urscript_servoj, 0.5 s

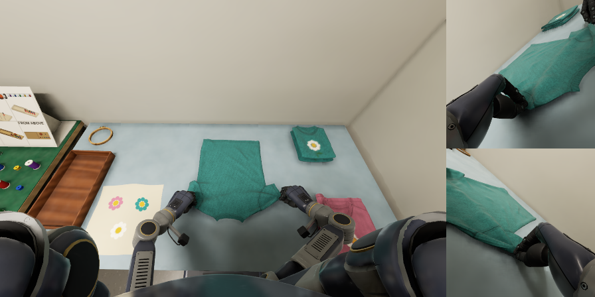R joints 65 -19 -8 98 54 -81 -90, 333 -255 29, 24 22 -95, 87 38 31, 0, tips 12 43 124, 21 46 124, 3 54 127, -12 47 122, -27 48 109. L joints 17 -37 -2 106 59 -42 -75, 312 125 29, 24 -22 -95, -87 39 -31, 0, tips 11 -43 124, 21 -45 124, 4 -55 127, -13 -47 121, -28 -49 109. Torso joints 684. Base. Head 0 55. Camera 103 0 734, 57 0 -82, 0 -100 0
servoj([1.1323, -0.3295, -0.1389, 1.7041, 0.9361, -1.4097, -1.5757]) # right
rq_move(255) # right
set_thumb([0.012, 0.043, 0.124]) # right
set_index([0.021, 0.046, 0.124]) # right
set_middle([0.003, 0.054, 0.127]) # right
set_ring([-0.012, 0.047, 0.122]) # right
set_little([-0.027, 0.048, 0.109]) # right
servoj([0.3030, -0.6451, -0.0386, 1.8561, 1.0257, -0.7293, -1.3140]) # left
rq_move(255) # left
set_thumb([0.011, -0.043, 0.124]) # left
set_index([0.021, -0.045, 0.124]) # left
set_middle([0.004, -0.055, 0.127]) # left
set_ring([-0.013, -0.047, 0.121]) # left
set_little([-0.028, -0.049, 0.109]) # left
set_torso([0.684])
set_base([0.000, 0.000, 0.0000])
set_head([0.0007, 0.9603])

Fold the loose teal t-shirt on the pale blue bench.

servoj([1.1465, -0.3810, -0.0521, 1.7341, 0.9486, -1.4789, -1.6527]) # right
set_thumb([0.017, 0.059, 0.118]) # right
set_index([0.020, 0.039, 0.122]) # right
set_middle([0.005, 0.046, 0.123]) # right
servoj([0.2960, -0.7448, -0.0024, 1.8750, 1.1359, -0.7154, -1.4457]) # left
set_thumb([0.016, -0.059, 0.118]) # left
set_index([0.020, -0.039, 0.122]) # left
set_middle([0.005, -0.046, 0.123]) # left
set_ring([-0.013, -0.046, 0.121]) # left
set_torso([0.683])
set_base([0.000, 0.000, -0.0001])
